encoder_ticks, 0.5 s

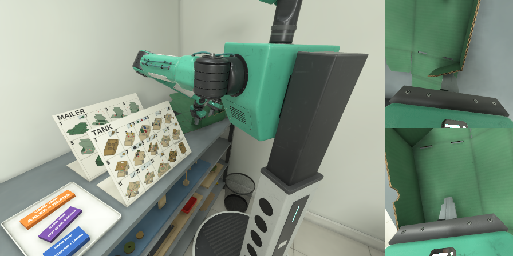R joints 78 31 -106 78 103 -52 -66, 648 -122 17, -2 37 -93, 97 25 8, 0. L joints 91 19 -123 104 63 -54 22, 551 42 41, 28 -7 -96, -93 -25 -25, 0. Torso joints 732. Base. Camera -410 548 547, 80 -40 -45, -43 -90 3
2932,2404,846,2931,3215,1459,1297,0,3087,2268,645,3234,2760,1429,2299,0,732,0,0,2048

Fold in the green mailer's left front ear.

2919,2398,840,2919,3215,1461,1292,0,3067,2171,673,3127,2810,1420,2275,0,734,0,0,2048
